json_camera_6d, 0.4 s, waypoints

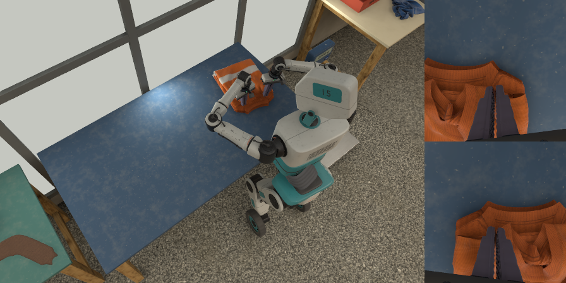R 330 -295 2028, -16 52 84, -94 19 -29, 4. L 190 -233 1989, 8 42 90, -80 57 -19, 5. Base. Camera 1684, 3 -49 -87
{"right": {"position": [0.330, -0.295, 2.028], "rotation": [0.308, 0.832, -0.462, -0.938, 0.186, -0.292], "gripper": 0.004}, "left": {"position": [0.190, -0.233, 1.989], "rotation": [0.592, 0.710, -0.380, -0.802, 0.565, -0.193], "gripper": 0.005}, "base": [0.000, 0.000, 0.000]}

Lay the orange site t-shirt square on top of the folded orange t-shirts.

{"right": {"position": [0.332, -0.297, 2.025], "rotation": [0.332, 0.824, -0.459, -0.920, 0.176, -0.351], "gripper": 0.006}, "left": {"position": [0.188, -0.233, 1.985], "rotation": [0.579, 0.715, -0.392, -0.804, 0.580, -0.130], "gripper": 0.007}, "base": [0.000, 0.000, 0.000]}
